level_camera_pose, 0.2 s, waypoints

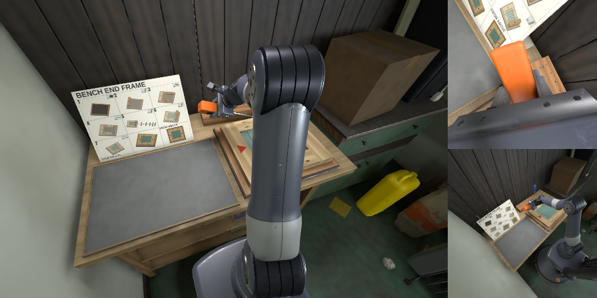R -46 499 653, -52 73 45, -2 -53 85, 42. Base. Head -20 49. Camera 680, 0 75 66, 100 0 0
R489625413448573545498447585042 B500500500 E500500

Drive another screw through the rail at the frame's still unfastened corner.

R495638412456579543487447584032 B500499500 E501499
